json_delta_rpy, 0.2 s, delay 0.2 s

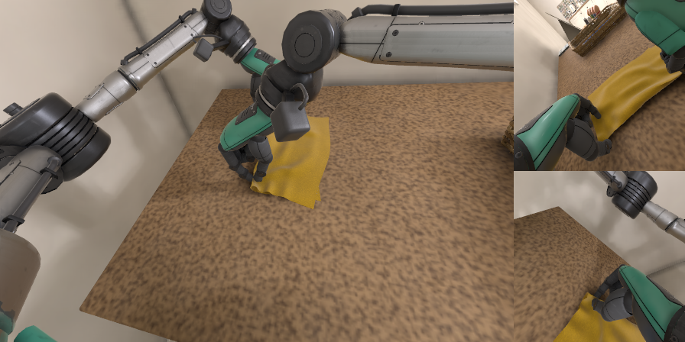R 451 160 820, 0 -5 -100, -15 99 -5, 0, tips 16 39 123, 17 53 124, 7 45 63, -10 43 56, -22 42 51. L 645 180 821, 0 -1 -100, -6 100 -1, 28, tips 15 -17 124, 15 -76 125, 6 -43 74, -10 -40 66, -22 -40 59. Base. Head 22 28. Camera 243 34 1095, 59 33 -74, 35 -93 -14

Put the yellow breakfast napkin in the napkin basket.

{"left": {"position": {"x": -0.4, "y": -0.2, "z": -3.8}}}
